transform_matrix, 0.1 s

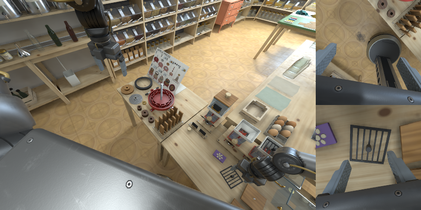R 344 -374 90, 0 0 -100, -48 -88 0, 66. L 471 361 509, 0 0 -100, 0 -100 0, 110. Base. Camera 121 24 831, 57 20 -80, 33 -94 0
right matrix: 0.878 -0.479 -0.002 0.344 -0.479 -0.878 -0.001 -0.374 -0.001 0.002 -1.000 0.090; gripper: 0.066
left matrix: 1.000 0.001 -0.001 0.471 0.001 -1.000 0.000 0.361 -0.001 0.000 -1.000 0.509; gripper: 0.110
base: 0.000 0.000 0.000

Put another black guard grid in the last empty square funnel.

right matrix: 0.878 -0.479 0.002 0.342 -0.479 -0.878 0.000 -0.373 0.002 -0.001 -1.000 0.064
